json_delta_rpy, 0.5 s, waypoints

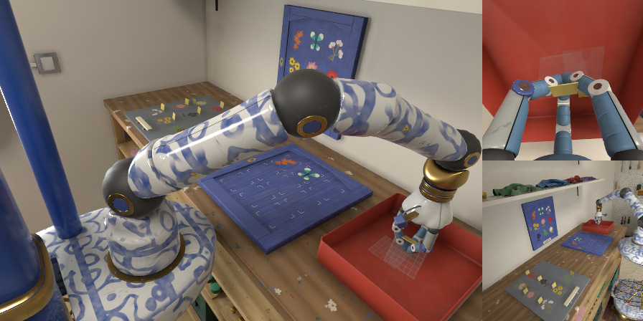R 547 -315 72, 1 1 -100, 59 81 2, 0, tips 0 -6 145, 7 1 146, -5 5 146. Base. Camera -63 -479 593, 51 67 -53, 81 -59 3

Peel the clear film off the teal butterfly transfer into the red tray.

{"arm": {"position": {"x": 40.4, "y": -0.4, "z": -41.3}, "rotation": {"roll": -0.1, "pitch": -0.2, "yaw": -0.1}, "grip": 0.05, "thumb": {"thumb_x": 0.0, "thumb_y": 12.5, "thumb_z": -7.0}, "index": {"index_x": -18.9, "index_y": -8.0, "index_z": -12.0}, "middle": {"middle_x": 18.5, "middle_y": -13.0, "middle_z": -14.5}}}
